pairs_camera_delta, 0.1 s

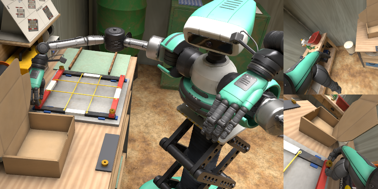R -449 24 1304, -9 83 55, -18 53 -83, 30, tips 15 24 124, 23 69 125, 6 70 125, -10 41 65, -22 39 59. L 195 68 716, -9 83 55, 80 -27 54, 96, tips 15 12 123, 21 -106 124, 4 -106 125, -13 -107 122, -28 -104 102. Base. Camera 1701, 9 -83 -55

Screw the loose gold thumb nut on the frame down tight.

R: position x=+0 y=+0 z=+0 rotation rx=+1.3 ry=-12.8 rz=-8.1 grip=+1 thumb thumb_x=+0 thumb_y=+0 thumb_z=+0 index index_x=+0 index_y=+0 index_z=+0 middle middle_x=+0 middle_y=+0 middle_z=+0 ring ring_x=+0 ring_y=+0 ring_z=+0 little little_x=+0 little_y=+0 little_z=+0 | L: position x=+0 y=+0 z=+0 | base forward=+0 left=+0 turn_left=+0.0
